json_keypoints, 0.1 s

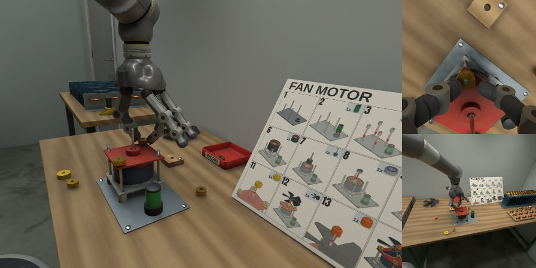R 489 -379 917, 1 -4 -100, 47 -88 4, 19, tips 0 -21 174, 30 116 164, 0 22 177, -30 116 164. Camera 223 -852 1111, 66 67 -33, 73 -69 5
{"arm": {"points": [487.4, -374.1, 1036.8, 479.6, -361.7, 916.0, 498.0, -396.5, 917.7], "thumb": [0.0, -21.1, 173.5], "index": [30.3, 116.3, 164.2], "middle": [0.0, 21.5, 177.4], "ring": [-30.3, 116.3, 163.6]}}

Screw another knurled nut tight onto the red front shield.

{"arm": {"points": [489.0, -373.1, 1031.6, 478.1, -354.2, 910.5, 503.4, -402.5, 913.0], "thumb": [0.0, -32.4, 177.1], "index": [30.3, 122.2, 159.0], "middle": [0.0, 25.7, 177.8], "ring": [-30.3, 123.9, 157.4]}}
